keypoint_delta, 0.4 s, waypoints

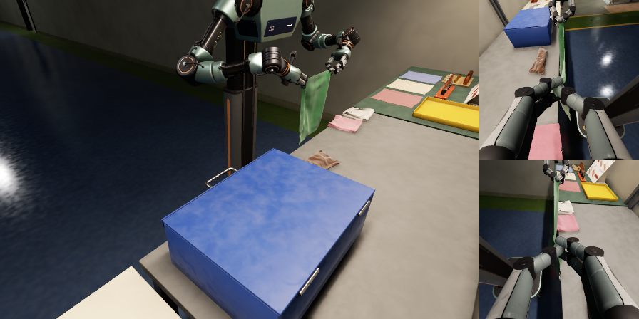R 258 355 1149, 62 53 58, 74 -14 -66, 0, tips 0 0 144, 12 2 147, -12 3 148. L 433 355 1344, -52 53 -68, -73 14 66, 0, tips 0 0 144, 12 -2 146, -12 0 145. Base. Camera 1458, 0 54 84, 100 0 0

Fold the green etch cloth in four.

R493511505499502498500502498t500526481i500477486m500473483 L493510505502503500502503500t500474481i500524485m500522487 B500500500
